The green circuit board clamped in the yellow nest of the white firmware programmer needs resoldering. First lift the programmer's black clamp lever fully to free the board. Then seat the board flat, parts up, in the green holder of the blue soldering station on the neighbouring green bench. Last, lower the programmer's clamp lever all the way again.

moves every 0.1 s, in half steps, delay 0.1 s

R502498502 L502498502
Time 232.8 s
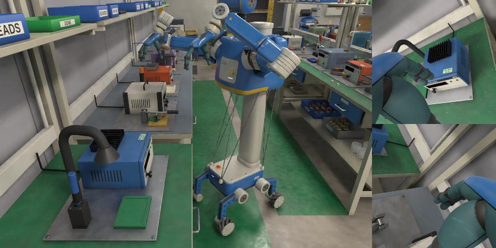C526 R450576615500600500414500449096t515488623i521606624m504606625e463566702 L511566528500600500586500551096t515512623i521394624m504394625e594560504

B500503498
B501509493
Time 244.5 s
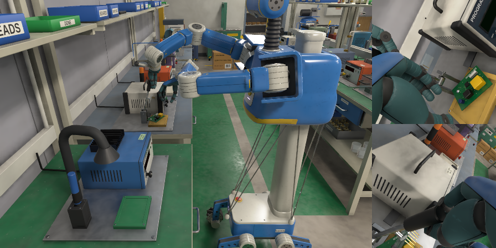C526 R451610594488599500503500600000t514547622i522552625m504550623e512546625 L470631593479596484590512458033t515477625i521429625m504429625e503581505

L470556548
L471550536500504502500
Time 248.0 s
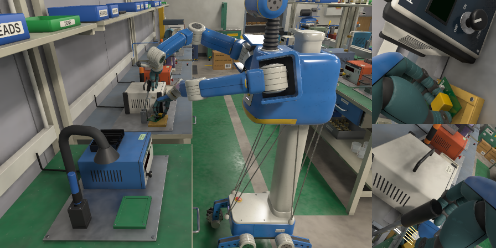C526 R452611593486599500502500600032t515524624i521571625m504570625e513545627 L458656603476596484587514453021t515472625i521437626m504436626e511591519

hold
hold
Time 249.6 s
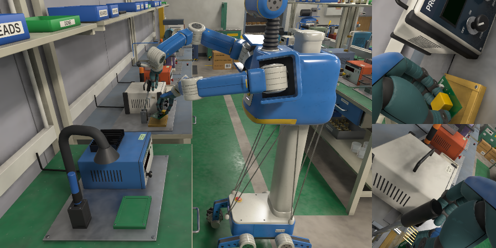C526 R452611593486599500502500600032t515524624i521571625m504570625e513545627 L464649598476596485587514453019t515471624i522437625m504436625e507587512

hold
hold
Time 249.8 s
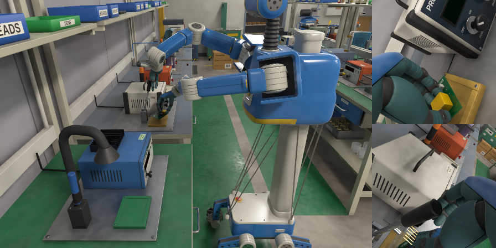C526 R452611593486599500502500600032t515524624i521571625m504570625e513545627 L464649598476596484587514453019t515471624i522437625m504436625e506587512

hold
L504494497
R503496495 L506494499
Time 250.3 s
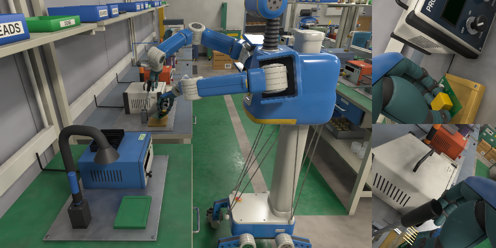C526 R452611593486599500502500600032t515524624i521571625m504570625e513545627 L465649598477596484587514453019t515471624i522437625m504436625e506587512

hold
hold
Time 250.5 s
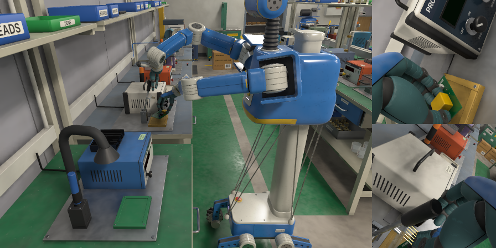C526 R452611593486599500502500600032t515524624i521571625m504570625e513545627 L465649598477596484587514453019t515471624i522437625m504436625e506587512

R490490499 L514484488
R478484499 L529470476e487480480
R466478499 L539456458500498500500
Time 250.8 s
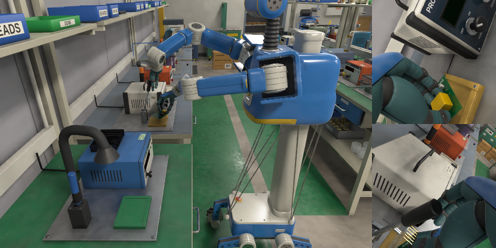C526 R451610594486599500502500600032t515524624i521571625m504570625e513545626 L466648597476596484587514453019t515471624i522437625m504436625e505585510

R463476497 L541450444500496500500
R463474497 L538448424500494498500
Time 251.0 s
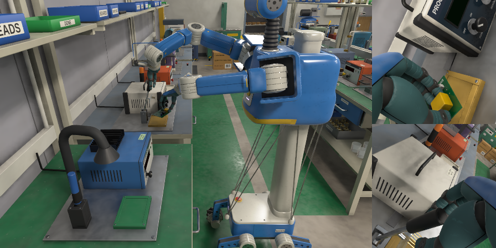C526 R448609594486599500502500600032t515524624i521571625m504570625e512545625 L469645595476596484587514453019t515471624i522437625m504436625e504584507

R467478498 L536448408500492498500
R475482497 L530452397498490498500e486474413
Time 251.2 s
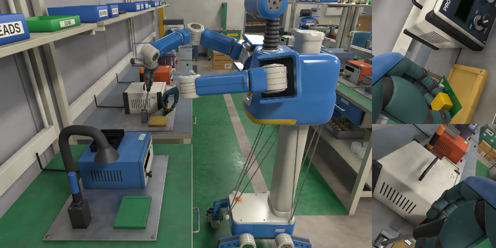C526 R444607594486599500502500600032t515524624i521571625m504570625e511545623 L473640588477596484588514455019t515471624i522437625m504436625e502581501

R482486498t500505500i500495500m500495500 L526456392498490498500e490468413
L521460388497490496500
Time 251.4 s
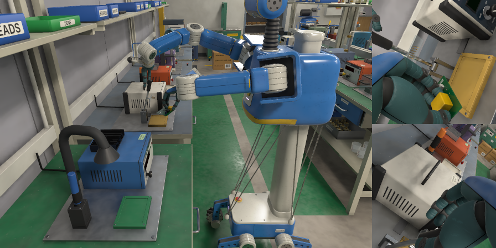C526 R441605593486599500502500600032t515524624i521571625m504570625e511545621 L476635578478596484589514457019t515471624i522437625m504436625e501579492

Rt500505500i500495500m500495500 L519466384497490496500
R502494498t500504500i500495500m500495500 L514468383497490496500
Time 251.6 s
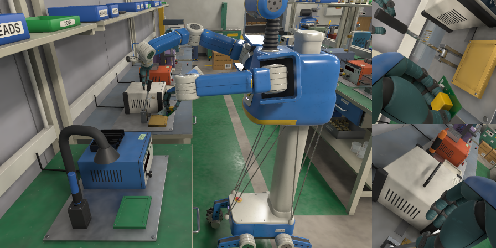C526 R440605594486599500502500600024t515528624i521566625m504566625e510546620 L478631565479596482591512461019t515471624i522437625m504436625e500575478

Rt500504500i500495500m500495500 L512472381500490498500e518478397
Rt500504500i500495500m500495500e497494494 L510474382500490498500
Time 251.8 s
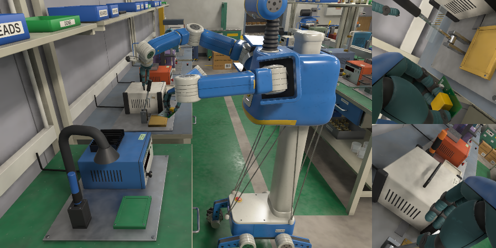C526 R440604593486599500502500600019t515530624i521564625m504563625e510546620 L480628553481596481593512464019t515471624i522437625m504436625e502573468

Rt500504500i500495500m500495500 L508478380498490498500
Rt500504500i500495500m500495500 L506480382498492498500
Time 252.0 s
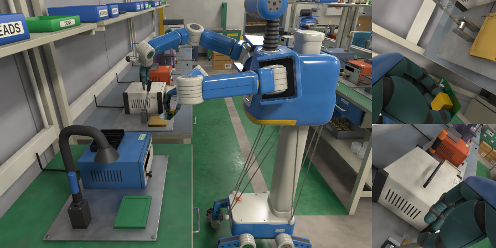C526 R440604593486599500502500600013t515532624i521561625m504560625e510545620 L480626542482596481594511467019t515471624i522437625m504436625e505570457

Rt500504500i500495500m500495500 L506484382498492498500
Rt500505500i500494500m500495500 L506484382500492498500
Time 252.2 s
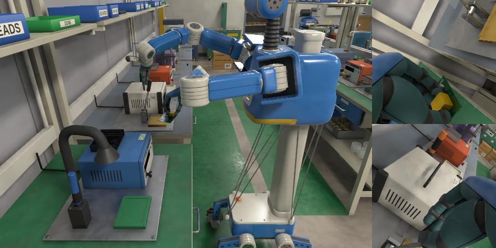C526 R440605593486599500502500600008t516535624i521557626m504557625e510545620 L481624530482596480595511469019t515471624i522437625m504436625e510569446

Rt500505500i500494500m500495500 L506486382500492498500
Rt499505500 L504488382498492498500e583470400
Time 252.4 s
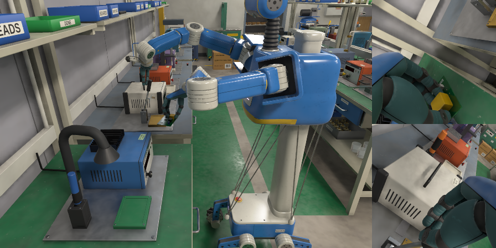C526 R440605593486599500502500600002t516537625i521554626m504554626e510545620 L481623518484597480595510472019t515471624i522437625m504436625e518567435

Rt499505500 L502490383498490498500e590464409
Rt500503499i500496499m500498499 L502492383498490498500
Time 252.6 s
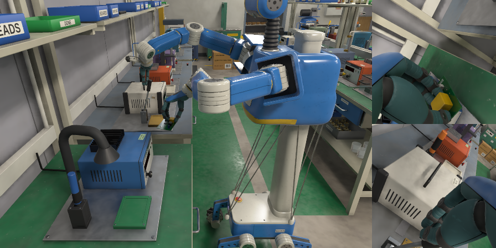C526 R440604593486599500502500600000t515539625i521552626m504552626e510545620 L481622510484597479596510474019t515471624i522437625m504436625e522566430

Rt501507498i499494498m501497499 L502494383498492498500
Rt501510496i499492497m501496498 L502498381498492498500
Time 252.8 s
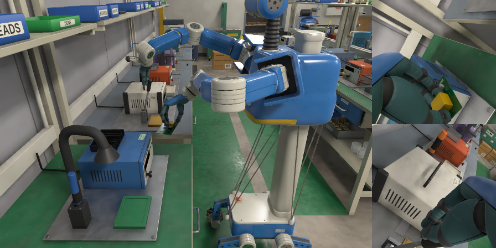C526 R440605593486599500502500600000t515541625i521552626m504551625e510545620 L481622498486597478597509477019t515471624i522437625m504436625e532562422

Rt501504499i500497499m500499500 L500498383500490498500
Rt501503499 L500500385500490498500
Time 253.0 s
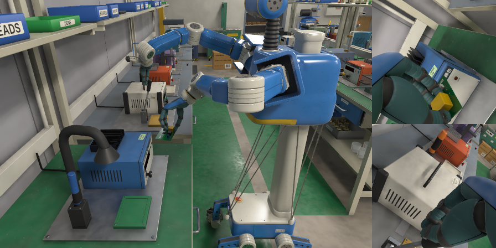C526 R440604593486599500502500600000t515542624i521551626m504549625e510545620 L482622483487597477598508480019t515471624i522437625m504436625e548558413

L498502383500490498500
L496508383498490498500
